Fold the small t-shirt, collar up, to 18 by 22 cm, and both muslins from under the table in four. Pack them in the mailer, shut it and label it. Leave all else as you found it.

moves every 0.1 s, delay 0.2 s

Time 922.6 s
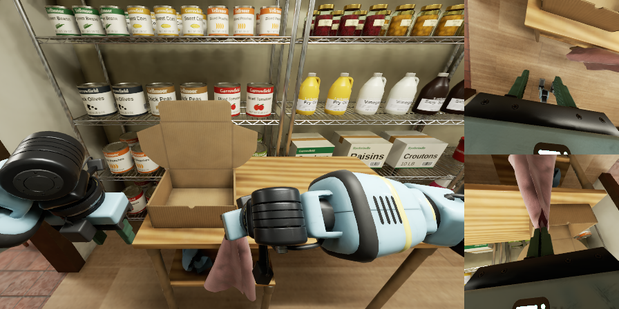C533 R502591329477577560406500465002e591553296 L437586313500598518600500503050e376569273 E500532

E500546
hold
hold
hold
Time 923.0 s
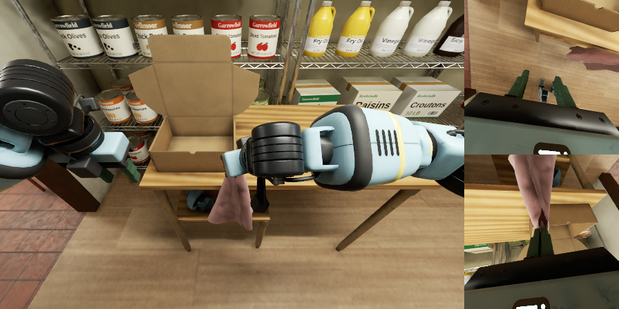C546 R502587331477577560406500465002e591548298 L437581314500598518600500503050e376564275 E500546

hold
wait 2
R501496500497502502500
R502492500495504504500
R503486500493507507500
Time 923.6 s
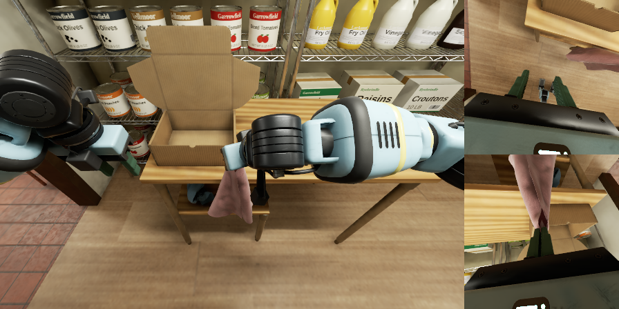C546 R502587331477577560406499465002e591548298 L437581314500598518600500503050e376564275 E500546

R503483499490509510500
R503482499489510511500
R504482499489511511500
R504481500489511511500
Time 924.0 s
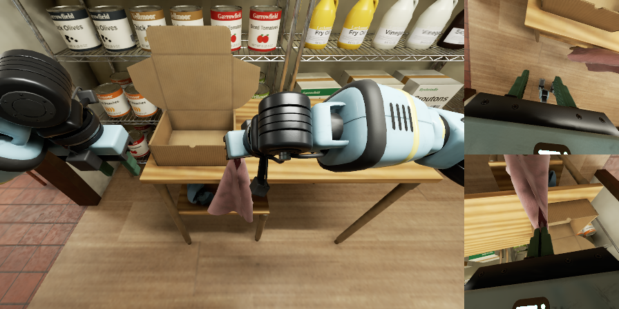C546 R503581331474581553404484477002e594547297 L437581314500598518600500503050e376564275 E500546

R503481500489510511500
R503481499490510510500
R503481499490510510500
R502481499489511511500
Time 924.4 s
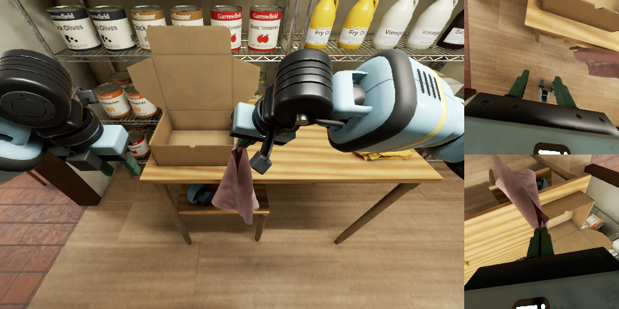C546 R505573331469585543406467496002e596546296 L437581314500598518600500503050e376564275 E500546

R502482499489511511500
R503482500489510511500
R503481500489510511500
R502481499489510510500
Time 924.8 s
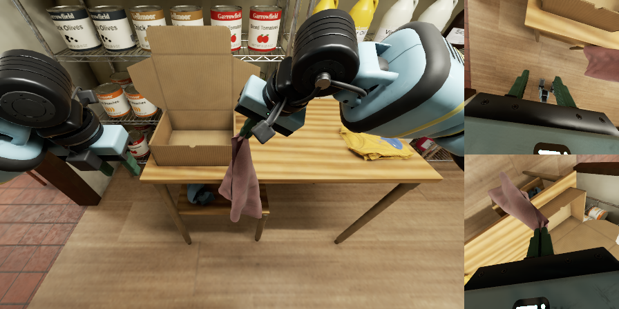C546 R506565330462585535413454517002e597545296 L437581314500598518600500503050e376564275 E500546

R502481499489510510500
R502481499490511511500
R502482499490511511500
R501482499489510510500 L500500500
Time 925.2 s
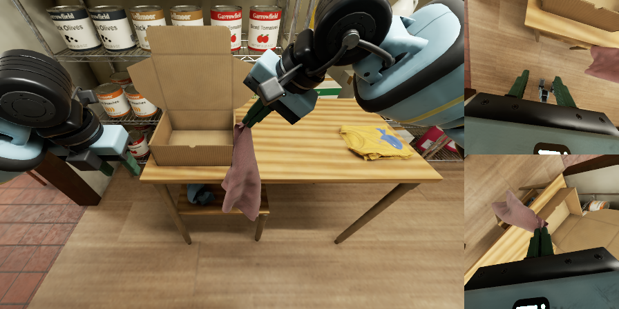C546 R507557330453584528425446538002e599544295 L437581314500598518600500503050e376564275 E500546

R501481499489510510500
R501481499489510511500
R502481499489510511500
R502481499489510511500
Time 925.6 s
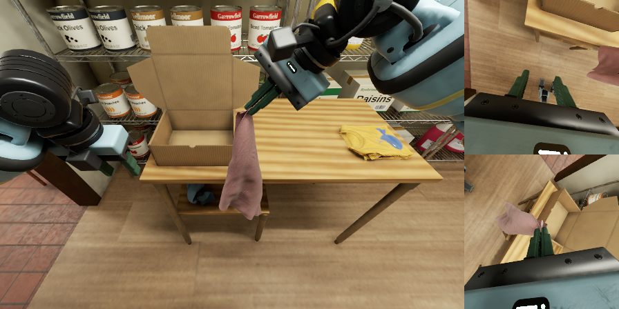C546 R507549330445580523441443558002e600544294 L437581314500598518600500503050e376564275 E500546

R501480500490511511500
R501481499490511511500
R501481499489510510500
R501481500489510510500
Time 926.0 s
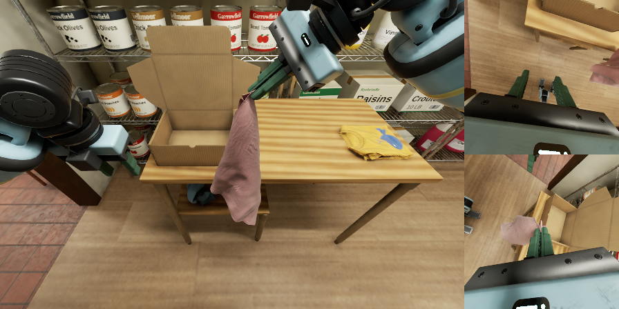C546 R508540330436574520461446574002e602544293 L437581314500598518600500503050e376564275 E500546

R501481500489510511500
R501481500489510511500
R501481500489510511500
R501481500490511511500
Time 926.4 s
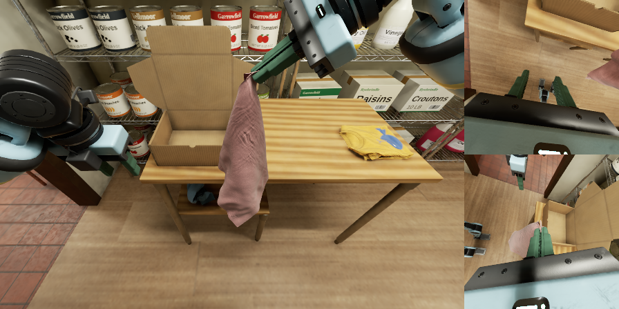C546 R509532329427566519481455587002e603543293 L437581314500598518600500503050e376564275 E500546

R501481500490511511500
R501481500489510510500
R501480500489510510500
R502481500489510511500
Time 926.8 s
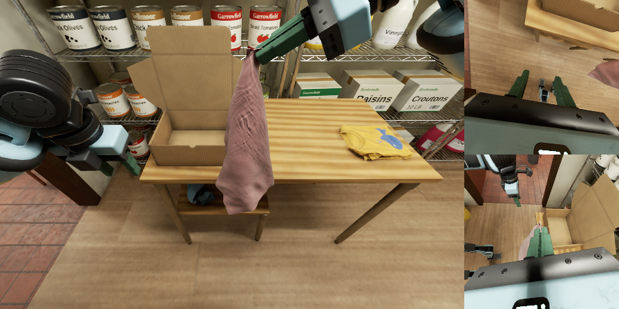C546 R509524329421557521502468595002e605543292 L437581315500598518600500503050e376564275 E500546

R502481501489510511500
R502481501489511511500
R501482501490510510500
R500485500492508508500
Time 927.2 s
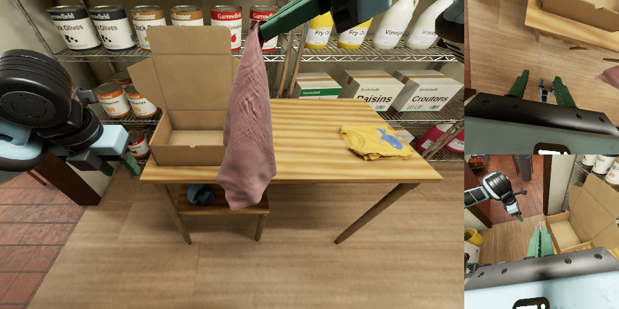C546 R510516330416548524520486597002e606542291 L437581314500598518600500503050e376564275 E500546

R500489500494506506500
hold
R501499500499501501500
hold
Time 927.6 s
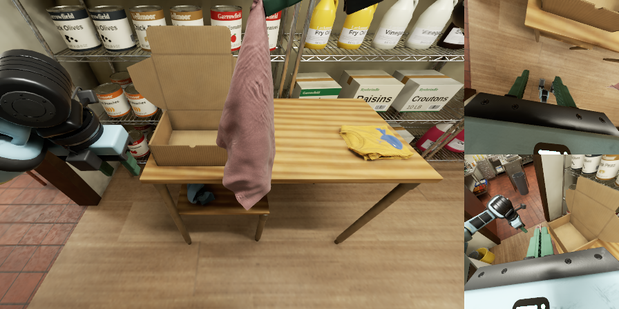C546 R510510330414542529531499595002e607540290 L437581315500598518600500503050e376564275 E500546

hold
hold
E500493
E500477
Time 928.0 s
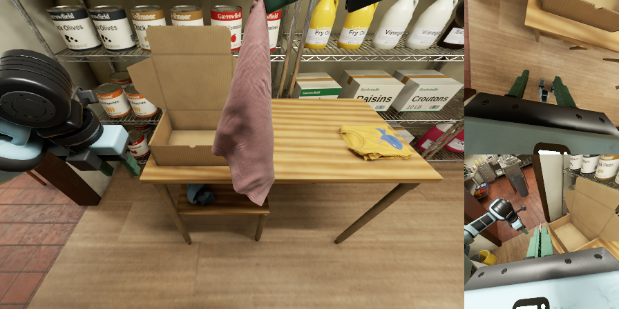C546 R510510330414542529532500595002e607541290 L437581314500598518600500503050e376564275 E500546

E500461
E500458
hold
hold
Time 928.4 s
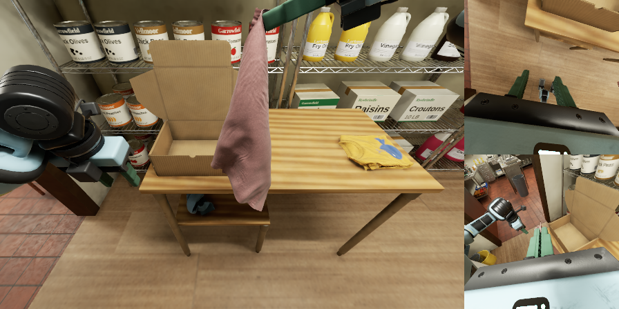C541 R510512329414542529532500595002e607542289 L437583314500598518600500503050e376566274 E500540

hold
hold
hold
hold
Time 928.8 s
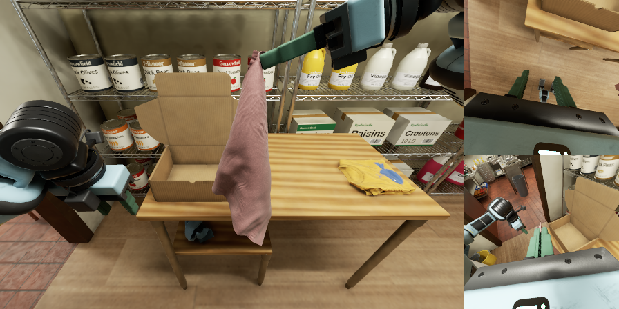C536 R510514328414542529532499595002e607544288 L437584313500598518600500503050e376568273 E500536

hold
hold
hold
hold
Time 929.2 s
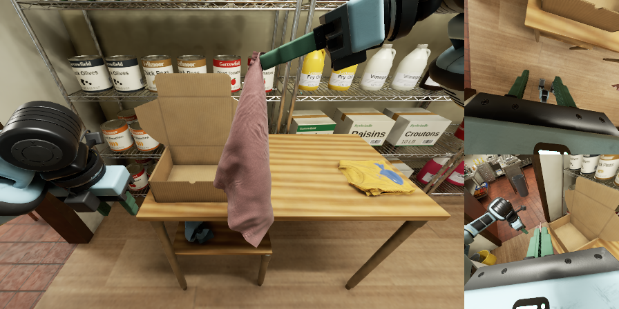C536 R510514328414542529532499595002e607544288 L437584313500598518600500503050e376568273 E500536

hold
hold
hold
hold
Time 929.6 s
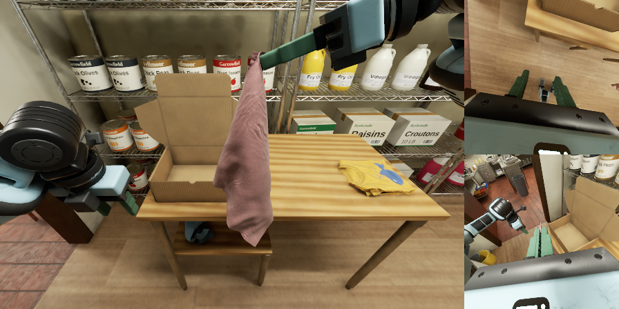C536 R510514328414542529532499595002e607544288 L437584313500598518600500503050e376568273 E500536

hold
hold
hold
hold
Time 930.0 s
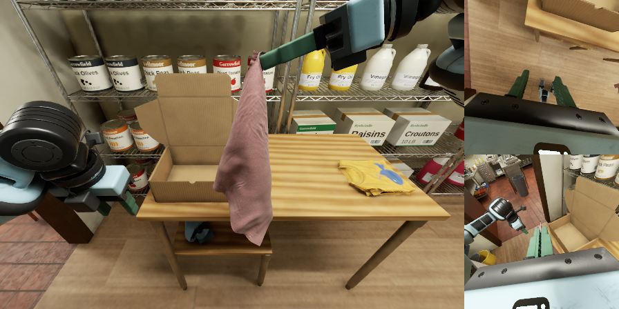C536 R510514328414542529532499595002e607544288 L437584313500598518600500503050e376568273 E500536

hold
hold
hold
hold
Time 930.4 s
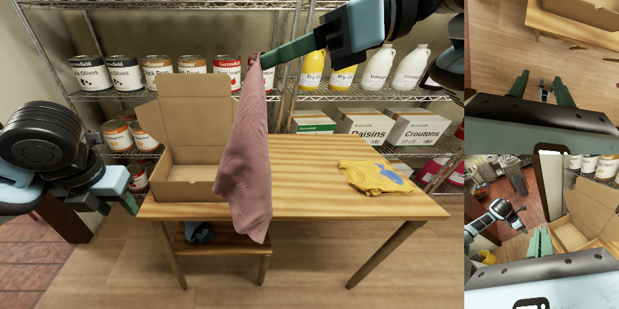C536 R510514328414542529532499595002e607544288 L437584313500598518600500503050e376568273 E500536

hold
hold
hold
hold
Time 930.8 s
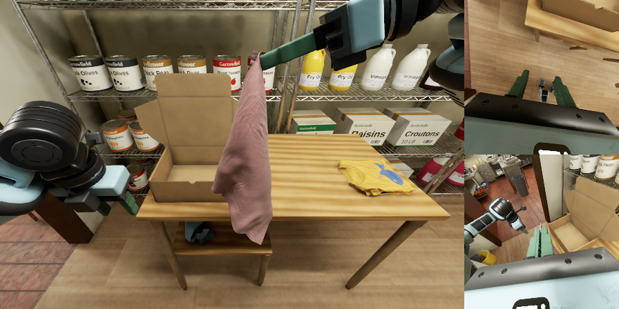C536 R510514328414542529532499595002e607544288 L437584313500598518600500503050e376568273 E500536

hold
hold
hold
hold
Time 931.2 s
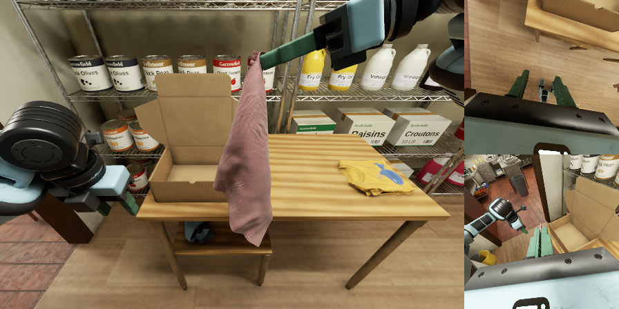C536 R510514328414542529532499595002e607544288 L437584313500598518600500503050e376568273 E500536

hold
hold
R500498500 L500499500
R500492499e499493499 L500493500e501494500
R500483498501500500500e498486498 L500483500501500500500e501486498
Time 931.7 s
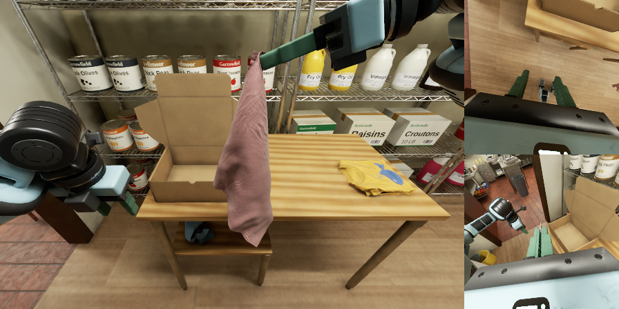C536 R510514328414542529532499595002e607544288 L437584313500598518600500503050e376568273 E500536

R500474497e496479497 L500475500502500500500e502479497
R500472497501501500500e495477496 L500472499e504478497
R499474498e496477495 L500474499e504478496
R500477499e496478493 L500477500500500500500e504479494
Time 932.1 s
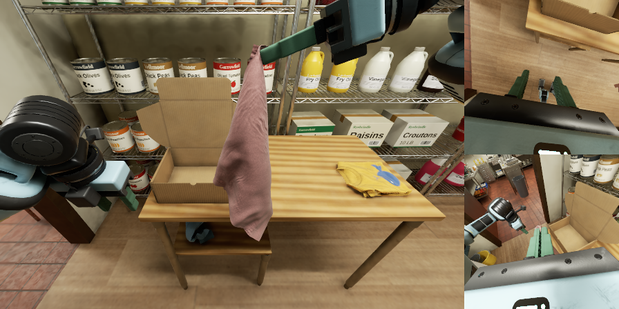C536 R510511330414542530532498595002e606542290 L437582316500598520600500503050e377566276 E500536

R500479500500500500500e497478492 L500479500e504478492
R500480500e497478490 L500480500e504478491
R500485502e497481489 L500484500e505481490
R500492504498500500500e497485488 L500492500499500500500e505485488
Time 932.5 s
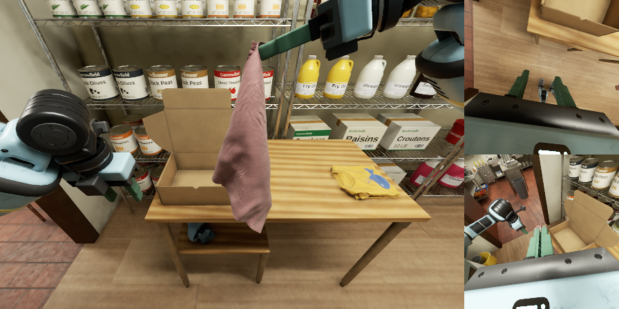C536 R510512337414541531532497595002e604543294 L437583323500598520600500503050e379568280 E500536

R500502506e497494492 L500501501498500500500e504494491
R500506505498500500500 L500505501e503502497
R500506504
hold
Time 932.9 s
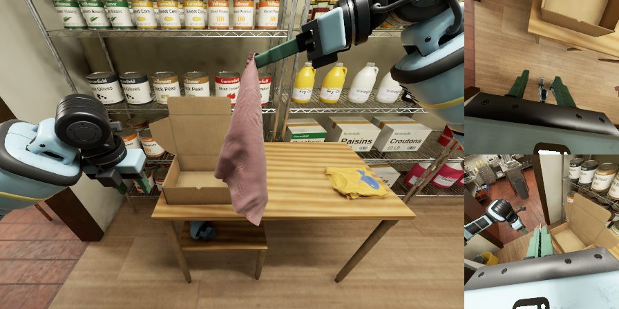C536 R510518347414542530532499595002e603549299 L437589332500598518600500503050e381573285 E500536

hold
hold
B501499500
B503496500
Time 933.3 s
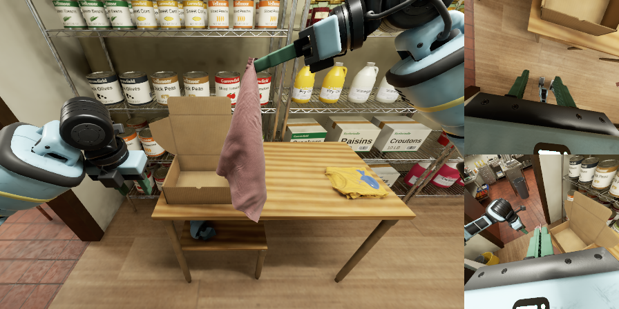C536 R510518347414542529532500595002e603548299 L437589331500598518600500503050e381573284 E500536

B506492500
B509487500
B513483500
B516479500
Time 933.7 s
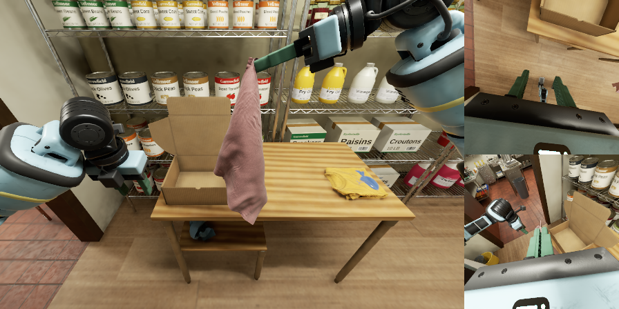C536 R510518346414542529532500595002e604548300 L437589331500598519600499503050e382573285 E500536

L501500501 B519475500
B521472500
B523470500
B525467500
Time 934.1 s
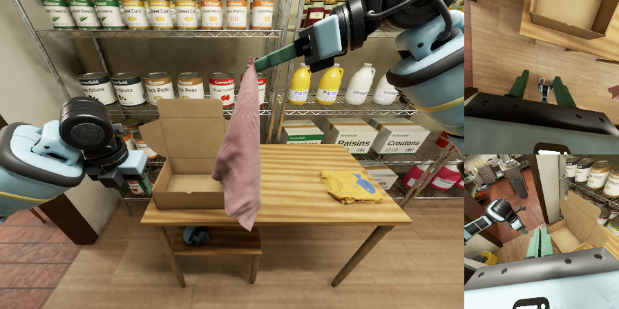C536 R510518346414542529532500595002e605548300 L437589331500598519600499503050e383573286 E500536

B527465501
B528463501
B529462500
B529461500
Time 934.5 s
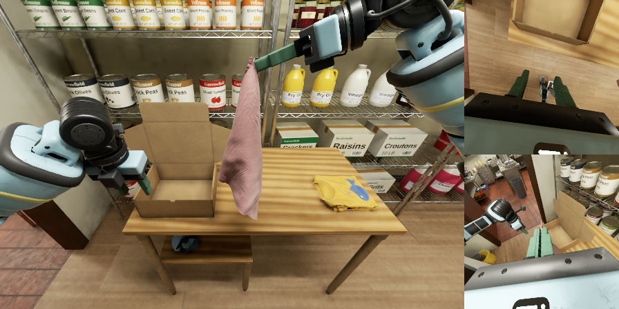C536 R510518346414542529532500595002e605548301 L437589331500598519600500503050e383573286 E500536

B529462500
B528462500
B527464500
B526466500
